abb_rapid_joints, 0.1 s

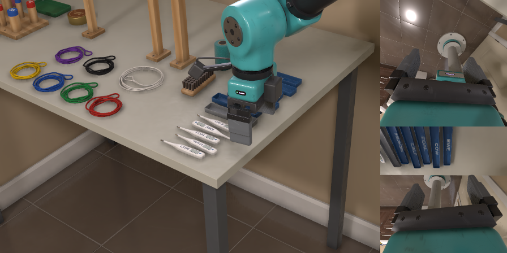R joints -8 34 97 -25 55 23, 644 -248 194, 0 0 -100, 0 -100 0, 94. L joints -11 18 118 -26 51 29, 516 251 231, 0 0 -100, 0 -100 0, 94. Camera 130 1108 869, 43 -71 -56, -88 -48 -7
T_ROB_R: MoveAbsJ [-8.0,33.9,97.0,-24.6,54.6,23.4], vmax, fine, tool0;
T_ROB_R: g_MoveTo 94.0;
T_ROB_L: MoveAbsJ [-11.2,18.4,118.1,-25.8,50.6,29.0], vmax, fine, tool0;
T_ROB_L: g_MoveTo 94.0;

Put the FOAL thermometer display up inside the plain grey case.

T_ROB_L: g_MoveTo 54.0;
